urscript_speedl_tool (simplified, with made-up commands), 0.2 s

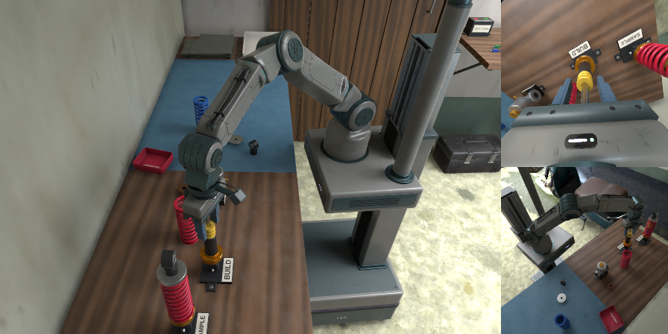R -99 680 575, 0 100 1, -43 1 -90, 48. Base. Camera 1662, 0 65 76, 100 0 0

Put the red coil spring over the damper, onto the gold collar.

speedl(in_tool([-0.025, -0.009, -0.073, 0.00, 0.00, 0.00]), a=5)
rq_move(145)
set_base([0.000, 0.000, 0.00])
